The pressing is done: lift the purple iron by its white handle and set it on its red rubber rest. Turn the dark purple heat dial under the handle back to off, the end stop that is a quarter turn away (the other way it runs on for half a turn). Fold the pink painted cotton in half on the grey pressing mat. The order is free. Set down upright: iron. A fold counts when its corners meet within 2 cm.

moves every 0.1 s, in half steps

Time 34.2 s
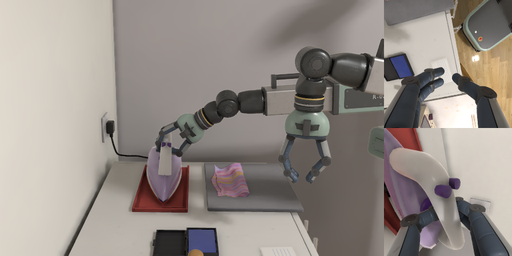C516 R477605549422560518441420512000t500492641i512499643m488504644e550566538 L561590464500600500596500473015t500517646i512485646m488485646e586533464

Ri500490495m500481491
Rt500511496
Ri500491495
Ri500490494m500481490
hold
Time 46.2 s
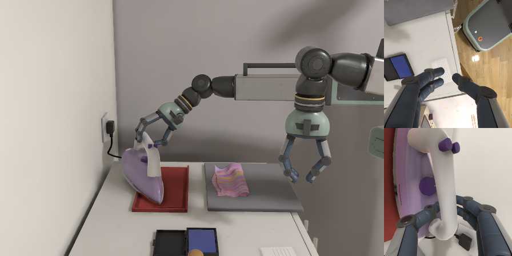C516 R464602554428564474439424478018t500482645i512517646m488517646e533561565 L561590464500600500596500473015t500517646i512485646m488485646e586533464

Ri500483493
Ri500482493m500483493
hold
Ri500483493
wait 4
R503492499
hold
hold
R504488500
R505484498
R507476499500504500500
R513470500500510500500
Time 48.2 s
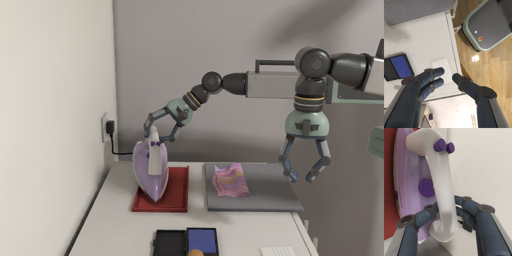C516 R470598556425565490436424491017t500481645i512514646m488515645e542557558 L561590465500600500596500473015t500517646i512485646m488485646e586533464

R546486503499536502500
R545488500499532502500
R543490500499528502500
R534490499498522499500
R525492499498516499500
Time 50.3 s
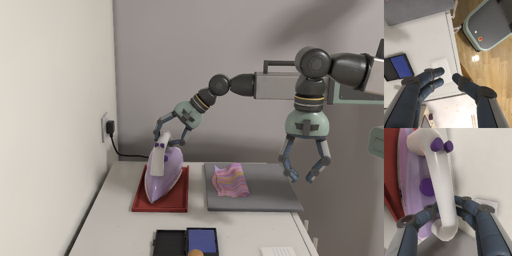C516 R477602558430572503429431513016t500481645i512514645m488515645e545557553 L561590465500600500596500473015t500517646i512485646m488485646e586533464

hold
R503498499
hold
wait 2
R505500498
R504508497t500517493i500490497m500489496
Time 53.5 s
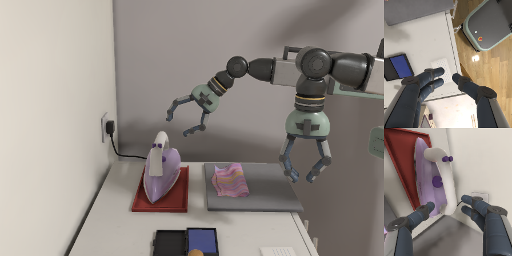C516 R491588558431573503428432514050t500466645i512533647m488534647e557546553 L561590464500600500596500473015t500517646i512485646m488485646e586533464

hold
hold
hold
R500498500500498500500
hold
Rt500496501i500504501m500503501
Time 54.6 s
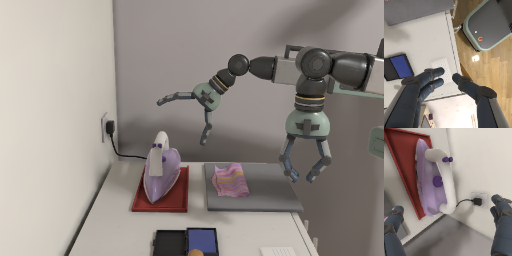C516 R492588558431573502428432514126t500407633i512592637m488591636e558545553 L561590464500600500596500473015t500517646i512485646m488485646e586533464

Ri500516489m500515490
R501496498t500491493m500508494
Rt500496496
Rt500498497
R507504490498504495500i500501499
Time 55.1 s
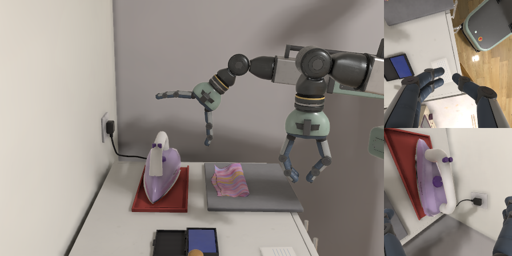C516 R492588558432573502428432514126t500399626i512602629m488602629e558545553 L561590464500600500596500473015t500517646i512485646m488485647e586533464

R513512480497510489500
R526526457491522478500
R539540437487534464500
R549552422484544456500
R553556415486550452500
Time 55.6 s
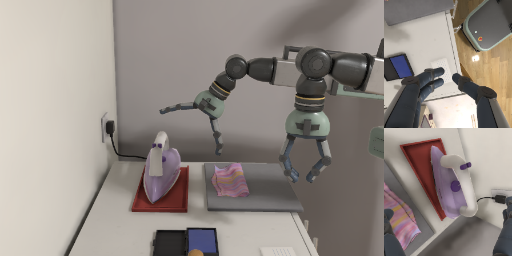C516 R499596547450586508420450535126t500399626i512602629m488602629e555545543 L561590464500600500596500473015t500517646i512485646m488485646e586533464

R553558415491552452500
R549558417492552453500
R533558427495546461500
R511558443497540471500
R487556460499532484500
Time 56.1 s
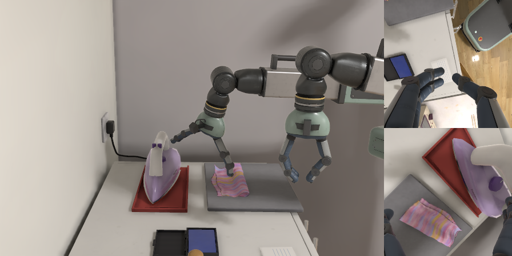C516 R507609532480597516427475563126t500399626i512602629m488602629e545550526 L561590464500600500596500473015t500517646i512485646m488485646e586533464

R469552473499524493500
R460546482499518497500
R459538488500512500500
R462528494500508500500
R464518500
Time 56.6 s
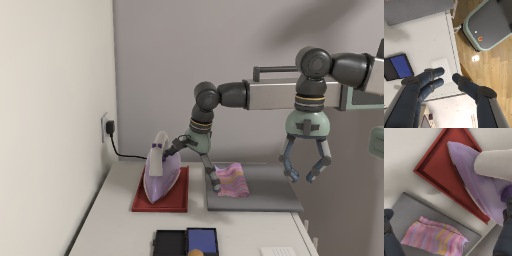C516 R500618529484597518434476571126t500399626i512602629m488602629e534558521 L561590464500600500596500473015t500517646i512485646m488485646e586533464

R470510502
R479510502
R489514499498500499500
R496518498
R502520496496500498500
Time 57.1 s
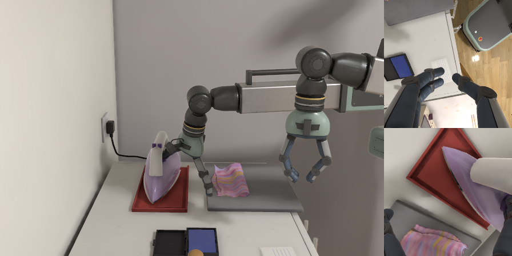C516 R495621529484597518434476572126t500399626i512603628m488603628e530560521 L561590464500600500596500473015t500517646i512485646m488485646e586533464

R505524496
R505526496496500495500
R504526497495500493500m500497502
R504524497i500497503
Ri500495503m500495504
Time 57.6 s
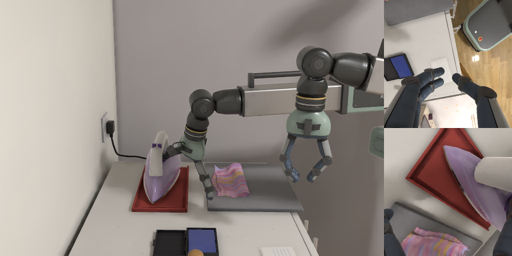C516 R496622528482597519435474571126t500399626i512606625m488606626e531562520 L561590464500600500596500473015t500517646i512485646m488485646e586533464

Ri500494505m500494505
Ri500493505m500493505
Ri500493505m500492506
hold
R504518500490498488500i500493506m500492506
R508516502487492486500i500492505m500491506
R514514507486486484500i500492506
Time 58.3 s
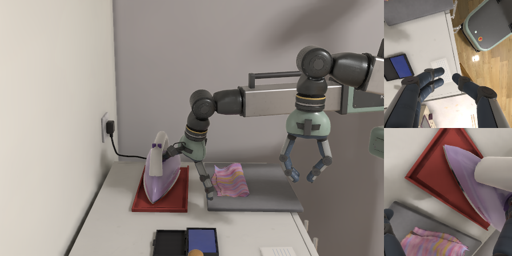C516 R496622529482596520435473571126t500399626i512605626m488605626e531562520 L561590464500600500596500473015t500517646i512485646m488485646e586533464

R523510516483474480500i500491506m500490506
R530510524482462477500m500491506
R535512533484454478500
R534514542485450481500i500495503
R532518548489448483500i500496503
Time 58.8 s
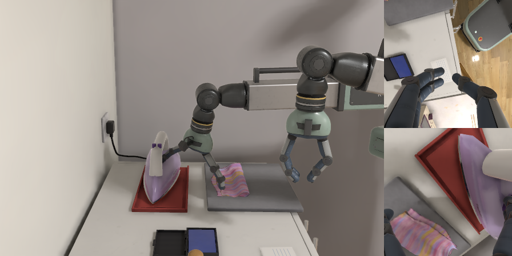C516 R500620533483598512418479554126t500399626i512600630m488603628e536560529 L561590464500600500596500473015t500517646i512485646m488485646e586533464

R527520552490446484500i500497502
R522520554492446485500m500491506
R518520557493444483500i500498502
R513522558495444484500
R506522559495444484500i500499501
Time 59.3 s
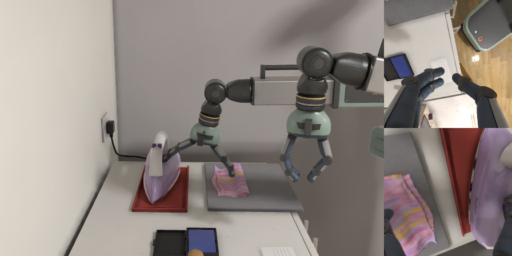C516 R505620545481598504403481513126t500399626i512600630m488603628e541559542 L561590464500600500596500473015t500517646i512485646m488485647e586533464

R501522559497444483500
R496522561497444483500i500499500
R490522558500444482500i500499500
R486522558500444482500i500501500
R481522555502444483500i500501499m500490506
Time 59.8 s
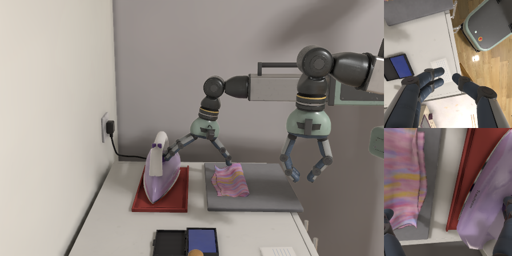C516 R504620557481598496406481473126t500399626i512600630m488603628e540559556 L561590464500600500596500473015t500517646i512485646m488485646e586533464

R477522553502444483500i500501499
R472522551504446484500i500502498
R467524546506446485500
R465526543505448487500i500503498
R464528535505452489500i500504497m500491506
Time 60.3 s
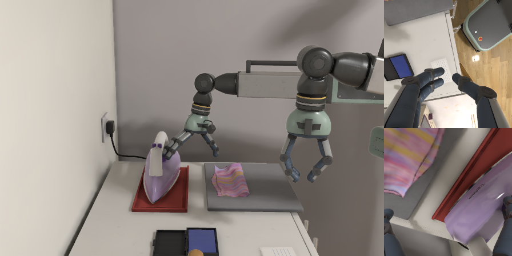C516 R499620568483598489424480438126t500399626i512600631m488602629e533560569 L561590464500600500596500473015t500517646i512485646m488485647e586533464

R471528526505464489500
R478526516505476489500i500505496
R486524506508488488500
hold
Ri500505495
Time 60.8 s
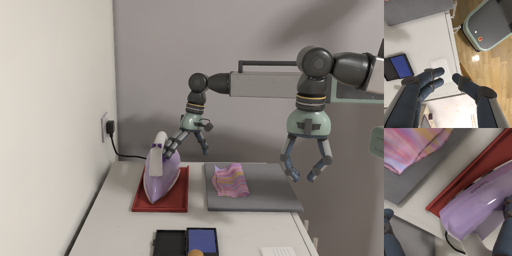C516 R495621572483597484437477425126t500399626i512600630m488603628e530561575 L561590464500600500596500473015t500517646i512485646m488485646e586533464

hold
Ri500506495
Ri500506495
R496522495i500507494
R493522496511498488500m500490507
R489522499512494490500i500507493
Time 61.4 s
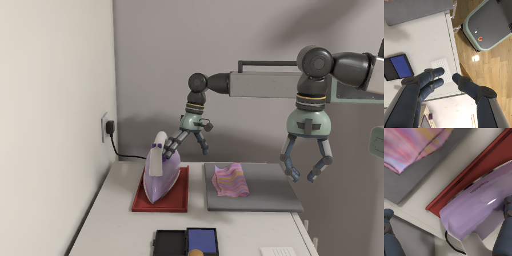C516 R495621572483597484438477425126t500399626i512601630m488603628e529561575 L561590464500600500596500473015t500517646i512485646m488485647e586533464

R486522502514490494500i500507493
R482520504517486497500i500507493
R482520504517488497500m500489508
R486520502516490495500i500507493
R489520499m500488508
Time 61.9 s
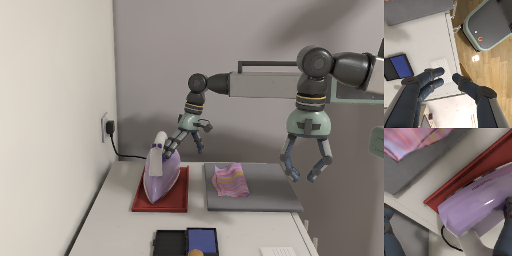C516 R493621574479597486446477419126t500399626i512602629m488603628e529561576 L561590464500600500596500473015t500517646i512485646m488485647e586533464

Ri500507493
R494520495i500508493
hold
Rm500488508
Ri500507492
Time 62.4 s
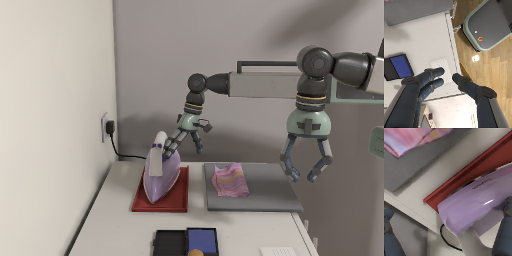C516 R492621574479597486447477418126t500399626i512602629m488603628e529561576 L561590465500600500596500473015t500517646i512485646m488485647e586533464

R495516493510502489500
R496512494507502490500
R497506496505502491500m500487508
R498496499499500493500
R505490503497502492500i500509491m500489507
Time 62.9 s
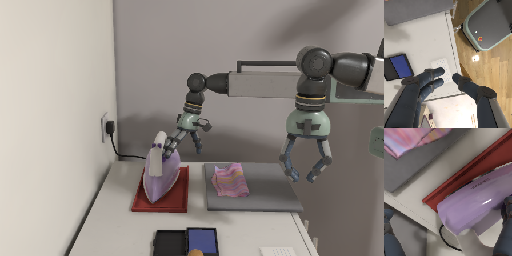C516 R492621574479597485447476419126t500399626i512601630m488600630e529561577 L561590464500600500596500473015t500517646i512485646m488485646e586533464

R515482506497502492500i500509491m500493504
R533476506497506492500i500504496m500497502
R548470502496508494500i500501499m500504499
R559464494496514495500m500509495
R563456487494522499500m500508494
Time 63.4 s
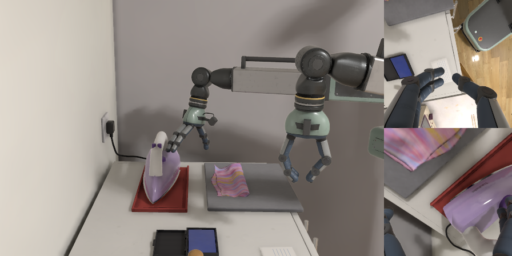C516 R499616575483597482443475422126t500399626i512602629m488597633e534557578 L561590465500600500596500473015t500517646i512485646m488485646e586533464

R555442476490534506500m500505496
R542428466486546518500
R530416455480556526500
R524410449476560530500
R519418454476554528500
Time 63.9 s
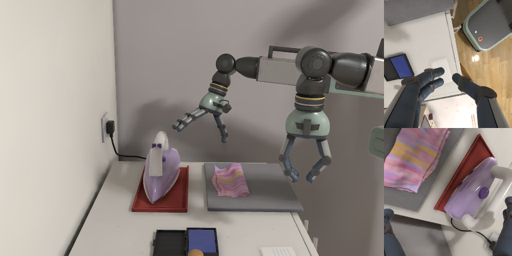C516 R507601567465591480425459448126t500399626i512602629m488602629e553547573 L561590464500600500596500473015t500517646i512485646m488485646e586533464

R515436463482542522500
R510458476487528516500
hold
hold
hold
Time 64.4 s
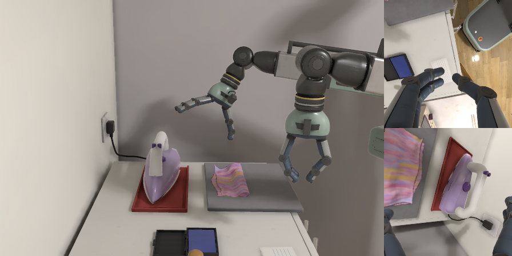C516 R509593563451585481421447469126t500399626i512602629m488602629e563543568 L561590464500600500596500473015t500517646i512485646m488485647e586533464

hold
hold
hold
R499500497
R499502497
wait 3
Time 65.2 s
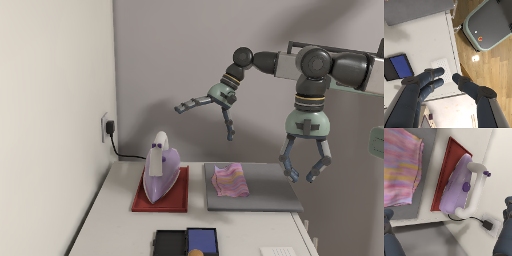C516 R509593562451585480421447468126t500399626i512602629m488602629e563544568 L561590464500600500596500473015t500517646i512485646m488485646e586533464

hold
R500498500
hold
hold
hold
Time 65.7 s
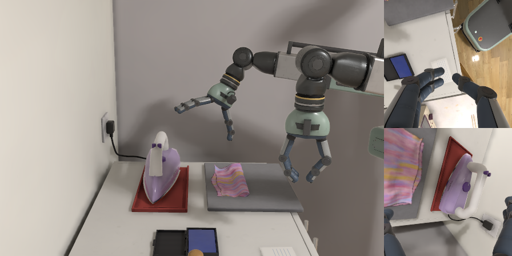C516 R509593563451585480421447468126t500399626i512602629m488602629e563544568 L561590464500600500596500473015t500517646i512485646m488485646e586533464

hold
